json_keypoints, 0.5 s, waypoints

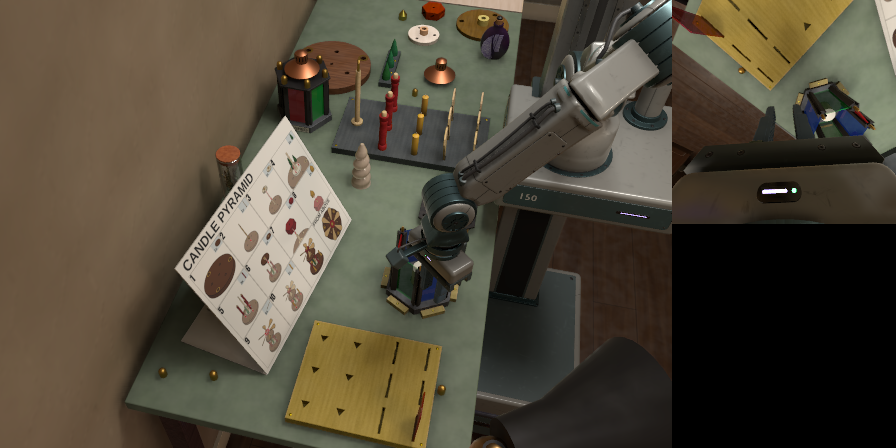R 448 -216 172, -1 0 -100, -66 -75 0, 25. Base. Camera 1154 -212 1145, -63 -16 -76, -24 97 0
{"arm": {"points": [448.5, -216.4, 292.4, 462.6, -199.7, 172.3, 432.9, -233.3, 172.5]}, "base": [0.0, 0.0, 0.000]}

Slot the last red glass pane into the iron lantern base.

{"arm": {"points": [595.4, -205.1, 272.6, 597.9, -183.1, 152.6, 590.7, -227.3, 152.7]}}
